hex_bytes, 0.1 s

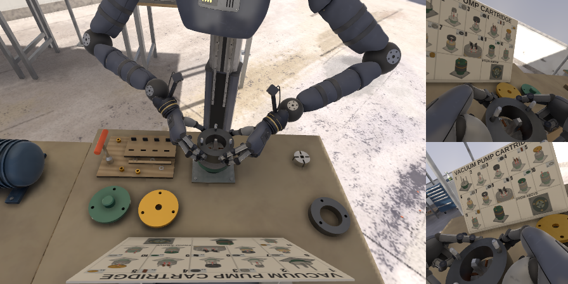R 10 536 469, 85 51 -13, -16 1 -99, 90, tips 12 -6 124, 21 100 125, 4 97 126, -10 43 56, -22 41 51. L 73 531 459, -85 50 13, 15 0 99, 94, tips 11 8 124, 22 -103 125, 3 -99 126, -10 -43 56, -22 -41 51. Base. Camera 1490, 5 75 66, 100 -6 0

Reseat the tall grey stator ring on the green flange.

80580280680080080035B8008008008008008008008008008008008008008008007DA7FF7DB800800800000800800800800800800800800800800800800800800800800800800
